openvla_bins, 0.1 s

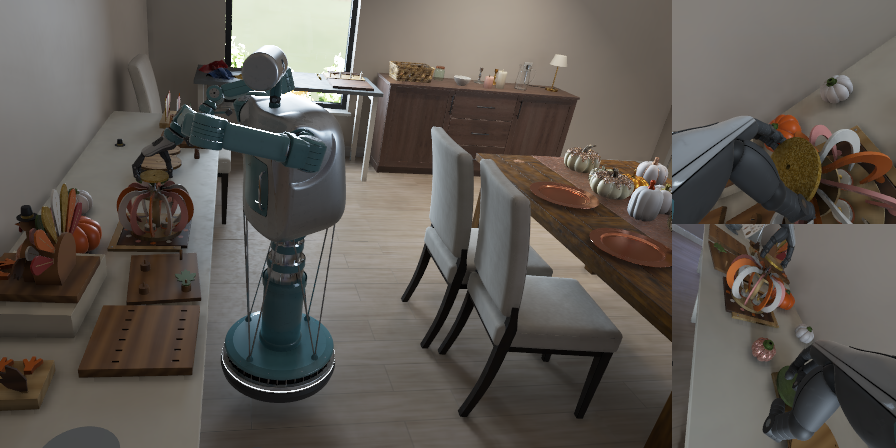R -567 -316 2199, -11 89 43, -62 28 -74, 20, tips 17 22 106, 17 71 108, 6 44 74. L -598 -161 1777, -11 89 44, 90 -10 42, 85, tips 15 3 124, 24 -96 126, 7 -97 125. Base. Camera 907, 11 -89 -43

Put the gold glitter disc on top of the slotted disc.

128 128 128 128 128 128 54 128 128 128 128 128 128 128 128 128 128 129 128 128 128 128 186 128 128 128 128 128 128 128 128 128 128 128 128
